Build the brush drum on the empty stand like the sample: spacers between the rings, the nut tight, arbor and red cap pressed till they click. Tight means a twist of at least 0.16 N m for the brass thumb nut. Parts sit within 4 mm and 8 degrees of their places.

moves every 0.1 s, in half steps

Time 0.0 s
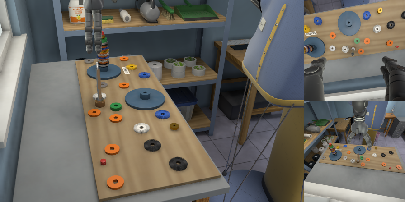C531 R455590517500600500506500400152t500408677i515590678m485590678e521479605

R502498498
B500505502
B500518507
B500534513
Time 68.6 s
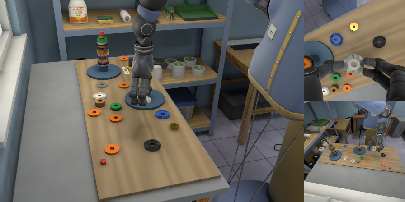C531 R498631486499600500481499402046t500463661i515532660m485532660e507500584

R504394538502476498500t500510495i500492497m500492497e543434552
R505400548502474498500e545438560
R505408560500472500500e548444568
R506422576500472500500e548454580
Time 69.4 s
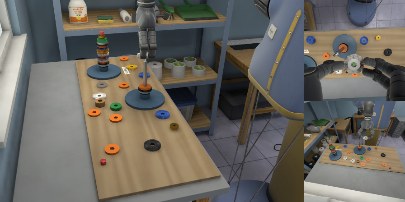C531 R500604518500600499519499402046t500463661i515532660m485532660e526481617

R507496594502478500500e536506582
R506506570502486500500e525512561
R504512544502492500500
R503512520
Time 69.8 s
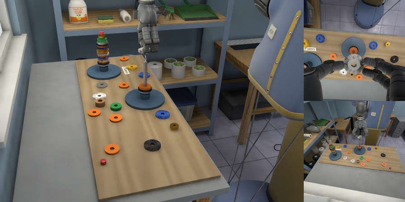C531 R500605532500600499529499404046t500463661i515532660m485532660e532483631

R502506504502498500500
hold
hold
hold
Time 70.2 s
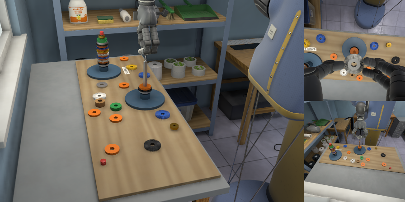C531 R500606532500600500529500404046t500463661i515532660m485532660e532483631

R504516498t500509496i500493498m500493498
R504534496t500508497i500494499m500494499
R502542496t500507497i500495499m500495499
R500538498t500506498e482522497
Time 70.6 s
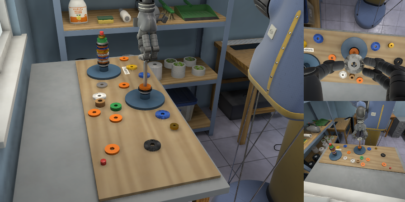C531 R500613532500600500529500404046t500463661i515532661m485532661e529487630

R504530498i500496498m500496498e486516499
R504528498500500502500t500505498e488516501
R504536498498500508500m500496499e488524509
R504548500495500516500t500504498e491530517
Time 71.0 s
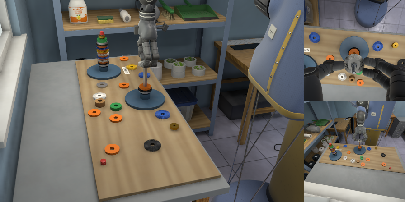C531 R500621532497600499529500404046t500463661i515532661m485532661e526490630

R506554500491500527500i500497499
R506556500490500535500m500497499
R506558500490500535500
R506562498492500528500
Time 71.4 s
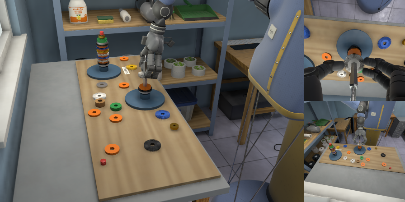C531 R500633532475597493529500404046t500463660i515532661m485532661e523497633

R504558498495500516500e476544501
R504548498e480534497
R502528498500500502500
R502510498i500496499m500497499
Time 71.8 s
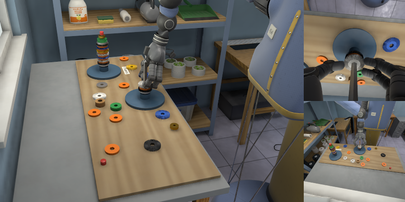C531 R500642532471595492529500404045t500464660i515532661m485529660e519503631

hold
hold
Rt500502499i500498499m500501500
R502496498t500499500i500499500
R502494498t500499501i500502500m500503500
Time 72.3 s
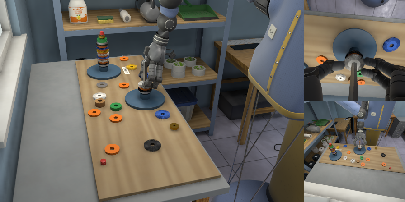C531 R500642532471595491529500404044t500464660i515532661m485529660e519503631

R502490498t500497505i500503500m500504500
R502474498t500498503i500504502m500506501
R504452498t500500499m500505503
R502420498502500492500e539452518
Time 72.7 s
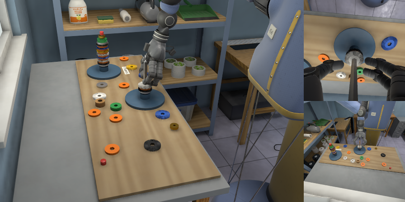C531 R500637532471595491529500404051t500461663i515536662m485534661e521500633

R500398500505500480500t500501498
R498384498508500472500
R498382496510500467500e538440492
R493392480510500467500
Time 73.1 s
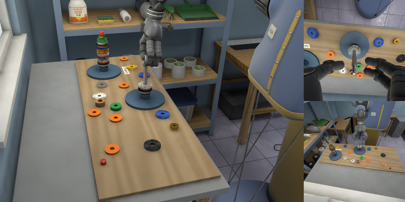C531 R500615532487599496529500404051t500463661i515536663m485536663e530487634

R486410461508500472500
R478456429507500482500
R471502403e452496398
R468534392502498498500e442512391
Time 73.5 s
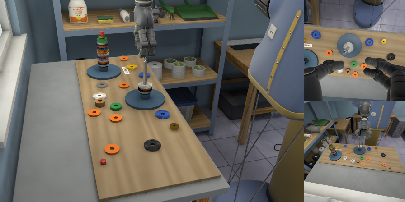C531 R496605519500600500529500404051t500463661i515536663m485536663e526482618

R468544394e444524397
R471550399e445534405
R473556401498498502500e449540405
R473558401e451544405
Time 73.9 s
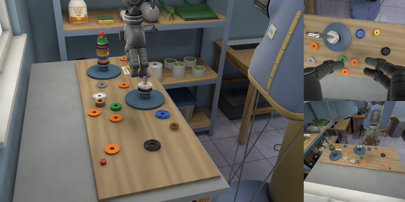C531 R490615498501600501531500405051t500463661i515536663m485536663e516487596

R471560401498498502500e455548404
R471560401e459550404
R471562403498498502500e465552404
R471560403
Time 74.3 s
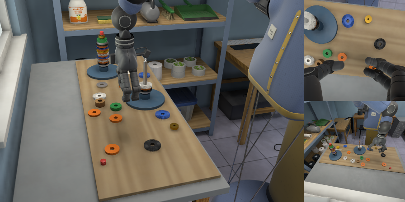C531 R484628478501600501532500405051t500463661i515536663m485536663e508496575

R471560403
R471560403498498502500
R471562405e483558399
R475568413
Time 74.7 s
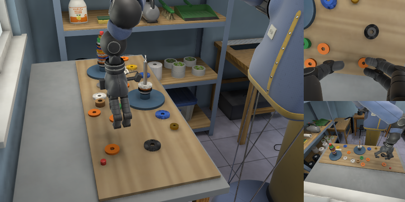C531 R478641458501600501533500406051t500463661i515536663m485536663e504507554

R480570429
R488566457
R495554480
R500534496
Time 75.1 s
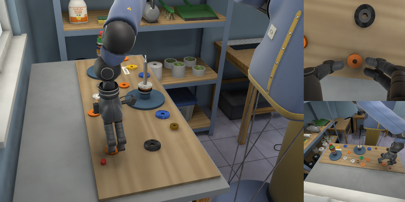C531 R475655448501600500533500406051t500463661i515536663m485536663e502518543

R500514500
hold
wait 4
R502498500
hold
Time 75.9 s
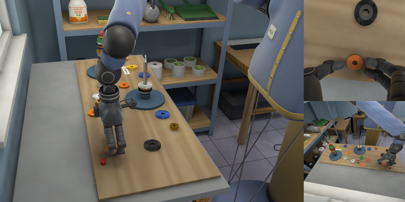C531 R475657448500600500533500406051t500463661i515536663m485536663e502519543

R502498500
hold
hold
R502510498t500505498i500495497m500495497e501504488
R502520498e499512486
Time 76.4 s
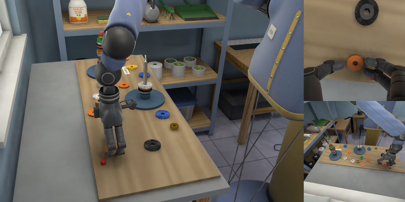C531 R475658448500600500533500406046t500465660i515534661m485533661e502519543

R502520498m500496498e495520490
R502512498i500496499m500495499
Ri500495500m500495500
Rt500506500i500495500m500500501
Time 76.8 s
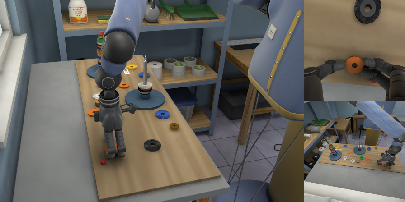C531 R475661448500600500533500406039t500467659i515529660m485529660e501521542

R502498500t500501500i500495500m500501500
Rt500502499i500499499m500498499
Rt500502498i500497498m500495498
R502492498m500496499
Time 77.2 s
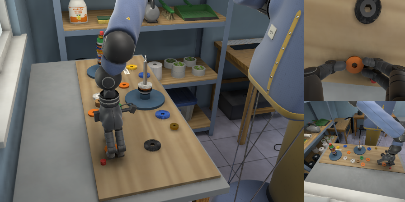C531 R475661448500600500533500406038t500468658i515529660m485529660e501521542

R502480500t500503499i500497499
R504464506t500504499i500497499
R509448518t500505499i500496499
R518434543
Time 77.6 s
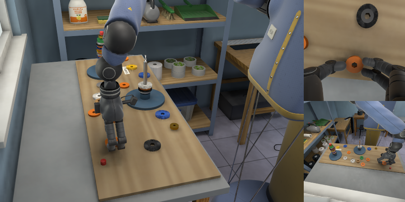C531 R476653451500600500533500406038t500468659i515529660m485529660e502517546

R526428569502500500500t500506498i500495499m500496499e510444570
R529422585e515438585
R531422586t500507497i500494498m500494498e517442589
R531424586502502498500e521444591
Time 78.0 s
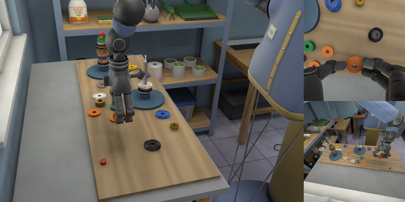C531 R481637468499600500533500406038t500468659i515529660m485529660e505504563

R529424587e525446589
R531424584502502498500t500508497i500493497m500493498e529448591
R531422584e533450592
R531424586t500510496i500492497m500492497e537454590
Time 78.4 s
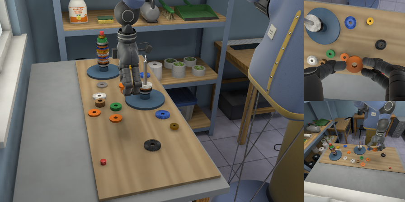C531 R486622486499600500532500405038t500468659i515529660m485529660e511492583

R533426588e539458592
R533432590502502498500e541462594
R533438594e545466596
R535450600e547476600
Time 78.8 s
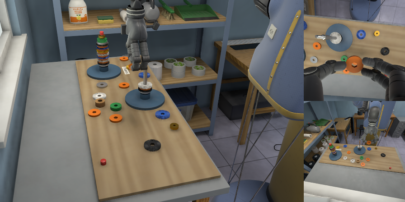C531 R492609506500600499531500405038t500468659i515529660m485529660e520484603

R536458602502502500500e550484601
R536470604e550492601
R533480598e545498592
R526496577e532506570
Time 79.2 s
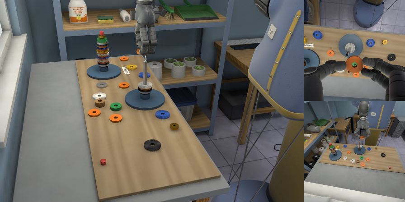C531 R498603527499600499530500405038t500468659i515529660m485529660e530481625

R519508551502502498500
R509512526
R504506506
hold
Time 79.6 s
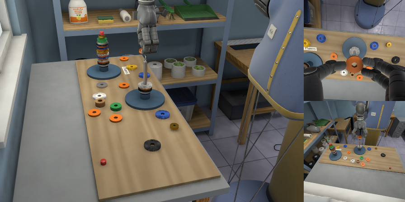C531 R500606532500600500529500404038t500468659i515529660m485529660e532483631

R504498498
hold
hold
R504516498
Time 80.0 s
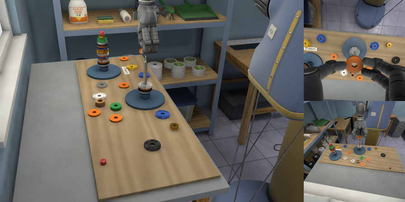C531 R500606532500600500529500404038t500468659i515529660m485529660e532483631

R504534498500502500500t500508497i500493498m500494498
R504544498t500507497i500494498
R502540498t500506497i500495498m500495498e484522497
R502532498t500505498
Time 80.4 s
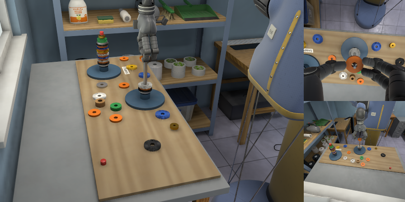C531 R500615532500600500528500404038t500468659i515529660m485529660e528487630

R502524498500500502500m500496499
R504532498498500506500i500496498
R504546498497500514500
R504554500493500524500t500504498
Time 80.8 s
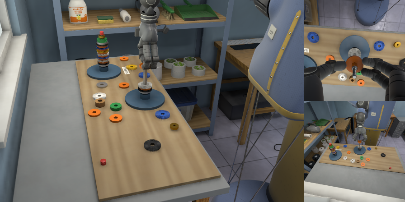C531 R500623532494600499528501404038t500468659i515529660m485529661e526491630

R504556500492500532500e491532525
R506554500490500535500m500497499e489534521
R506554500490500533500e485540515
R504550498493500520500
